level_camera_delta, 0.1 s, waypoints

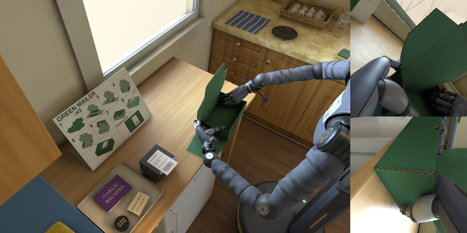R 283 1042 1008, -59 69 42, -59 0 -81, 8, tips 17 37 125, 21 58 124, 4 61 124, -12 61 121, -28 63 109. L 174 999 827, 53 6 85, 85 1 -53, 96, tips 20 27 116, 20 -109 123, 4 -102 126, -10 -40 66, -23 -39 59. Base. Camera 1957, 0 76 65, 100 0 0

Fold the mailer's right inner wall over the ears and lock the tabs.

R502536500505498506492t500516495i500499500m500500500r500499500l500499500 L498510502501500503500t475497497i502500500m500500500r500500501l500500501 B500500500
